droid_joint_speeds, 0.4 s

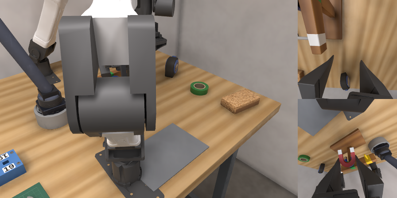R joints 57 -40 124 72 83 -14, 130 -171 152, 11 41 -91, -96 29 1, 44. L joints 50 29 70 81 89 47, 270 -8 114, -1 -2 -100, 6 100 -2, 75. Camera -129 -634 471, 50 66 -56, 80 -60 1

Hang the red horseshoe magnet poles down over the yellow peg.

[0.69, -0.44, 0.18, -0.04, 0.01, -0.25, 0.54, 0.00, 0.00, 0.00, 0.00, 0.00, 0.00, 0.00]
